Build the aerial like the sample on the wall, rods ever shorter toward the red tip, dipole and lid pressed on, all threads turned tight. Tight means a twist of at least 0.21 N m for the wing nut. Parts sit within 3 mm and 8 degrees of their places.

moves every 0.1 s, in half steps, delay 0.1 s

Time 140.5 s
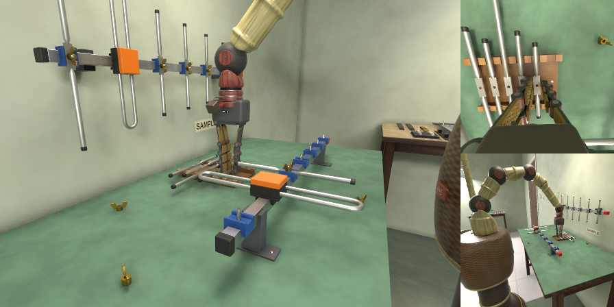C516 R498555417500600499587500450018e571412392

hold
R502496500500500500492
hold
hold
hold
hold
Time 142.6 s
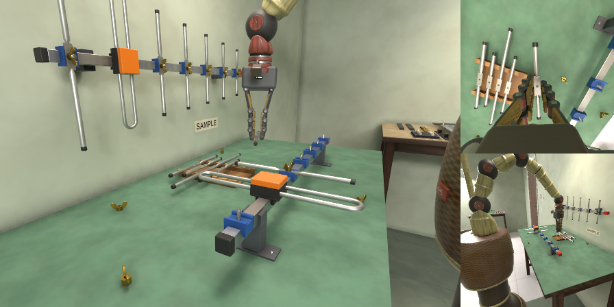C516 R521534429499600500600501491013e588392394

R623500567500432498500
R623498567502430499500
R623498567502430499500
R621498566502432499500
R619500566502432499500
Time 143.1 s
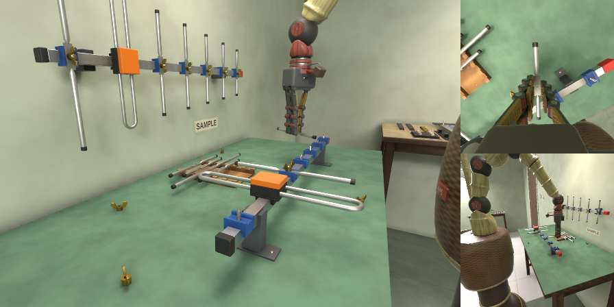C516 R553534446498600499585502552013e605385402

R614498564503436497500
R594500551503448497500
R569504536502460499500
R540506521502476499500
R516504508500490498500
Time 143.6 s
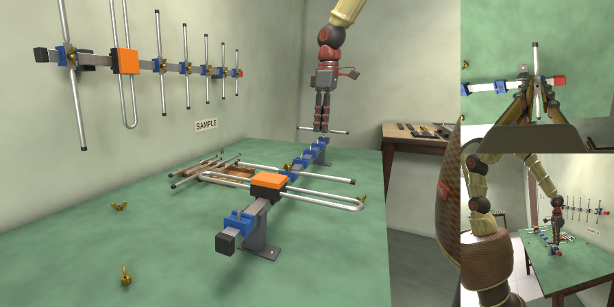C516 R577534460498600499552501586013e618383409

R504502499
hold
hold
hold
hold
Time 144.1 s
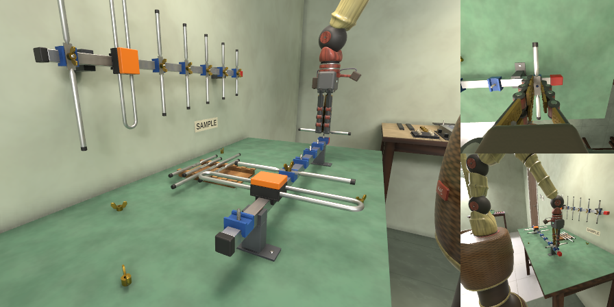C516 R578535460499600500550501587013e618383410

hold
hold
R501496496
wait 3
R501498496
R501498494
R502500492
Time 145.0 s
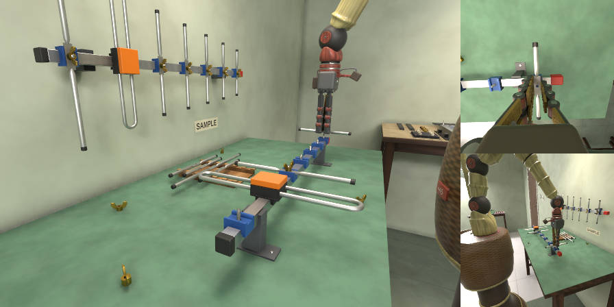C516 R578535460499600499550501587013e618383409

R503504495
R503506497
R500508498
R500508498
R501508496
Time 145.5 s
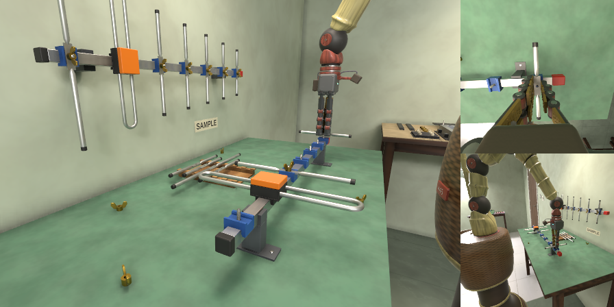C516 R578538459499600499550501587013e618384410

R501504496
R500502498
R500502498
hold
hold
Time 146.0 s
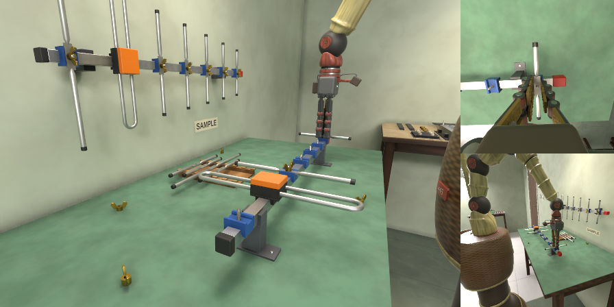C516 R578539459500600500550501587013e617385411

R500496498
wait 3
R502498499500500500510
R502498499500500500506
hold
hold
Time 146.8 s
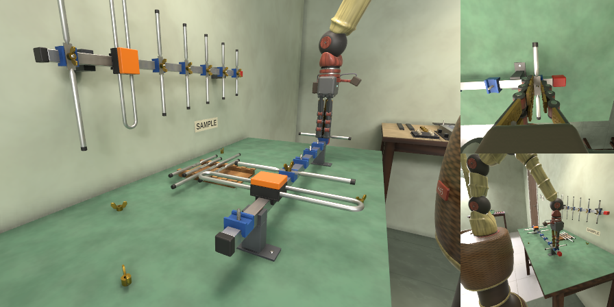C516 R578539460500600499550501587014e617385411

R501498496500500500506
R501492496
R501482496
R501468496502500500500
R500462494
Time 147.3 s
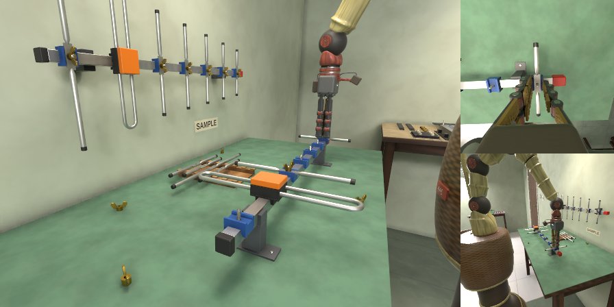C516 R578538459500600499550501587024e618384410

R486470482500506500500
R467484467500512500500
R445496442500520500500
R425498421500526500500
R414498408498530500500
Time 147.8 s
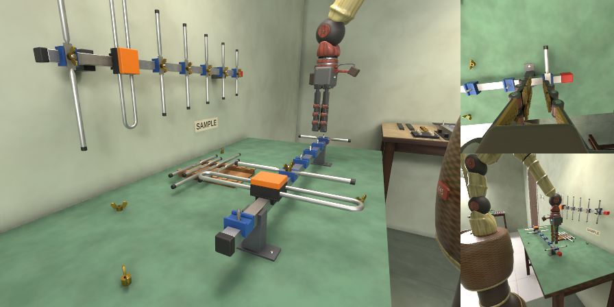C516 R571532453500600500557500582024e616381404

R409498402498532501500
R409510402500534502500
R411524405500532502500
R420544416498528501500
R435560432498524501500
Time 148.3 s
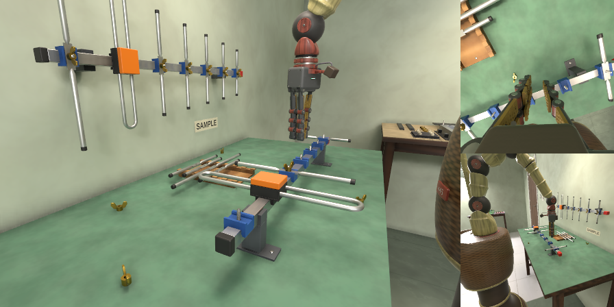C516 R547535428501600501578499562024e603384394

R458564454498516501500
R479556478499508504500
R495540495499504504500
R502522499
R504506501
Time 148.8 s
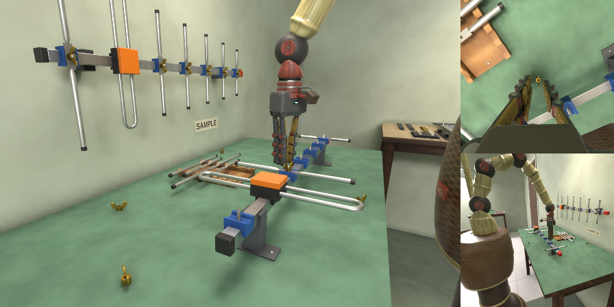C516 R537550417501600501586499552024e591394392

R502500500
hold
hold
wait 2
R503496503
hold
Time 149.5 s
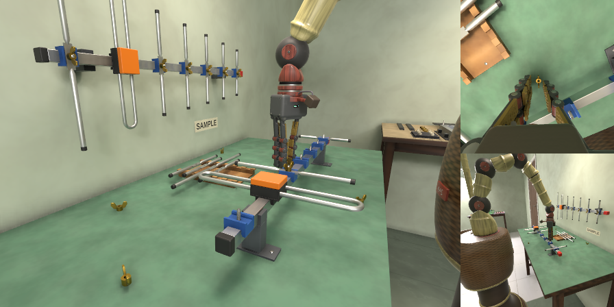C516 R537552417500600500586500552024e590395392

R503496503
hold
hold
R504504501
R506512501
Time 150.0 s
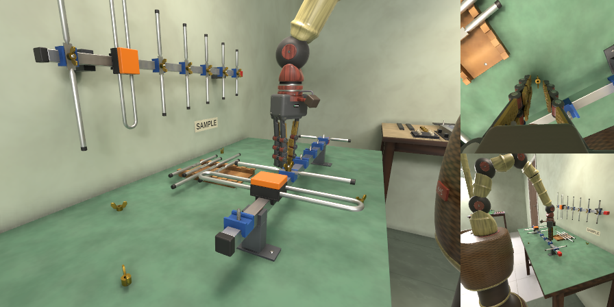C516 R537551418500600500586500552024e590394393

R506524501
R503530503
R502526500
R502514500
hold
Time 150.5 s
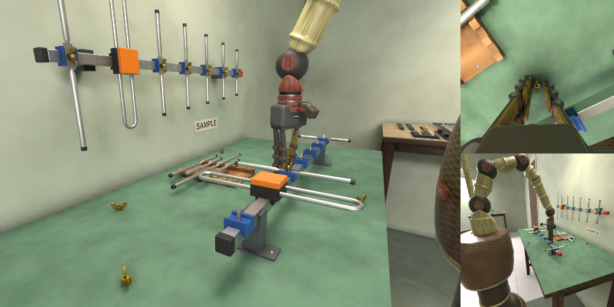C516 R537558418500600500586500552024e587399394

R504498501
R502498500500502500483
R502498500
hold
hold
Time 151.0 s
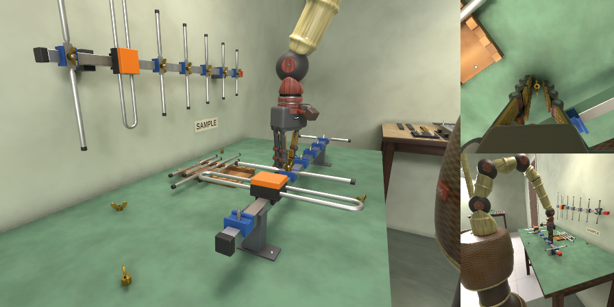C516 R537559418500600500586500551020e587400394

hold
hold
hold
R502498500500500500496
hold
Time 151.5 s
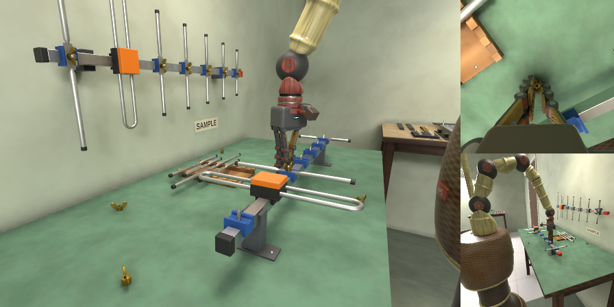C516 R537559418500600500586500551009e587399394

hold
hold
hold
R502488500500500502504
R502474500
R505446503
